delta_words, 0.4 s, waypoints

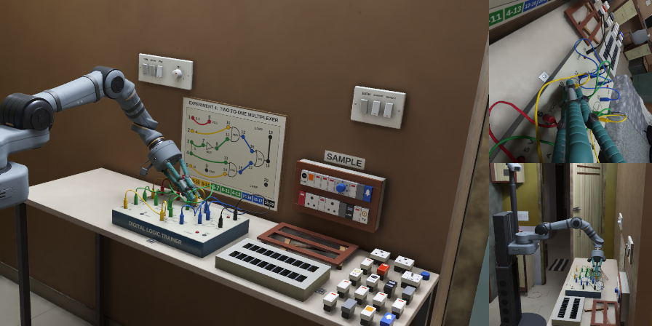R -123 602 1620, 62 66 -41, 56 -75 -35, 14. Base. Camera 682, 2 28 96, 100 -7 0

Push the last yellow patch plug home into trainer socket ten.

R left 1 down 5 away 1 tipaway 6 tipleft 9 close 14 B500500500
